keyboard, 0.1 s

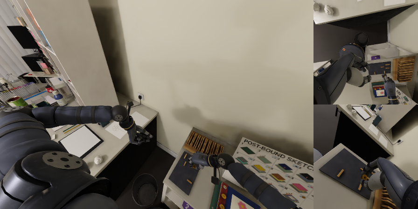R 241 728 260, 1 100 0, -82 1 58, 13, tips 15 33 124, 24 59 125, 6 62 126, -10 43 56, -22 42 51. L -43 504 324, 87 49 -10, 48 -87 -6, 17, tips 15 -31 125, 24 -62 126, 6 -63 125, -10 -40 66, -21 -39 60. Base. Camera 808, 0 64 77, 100 0 0

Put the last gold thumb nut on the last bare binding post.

R> d12 s8 q9 x13 L> x1
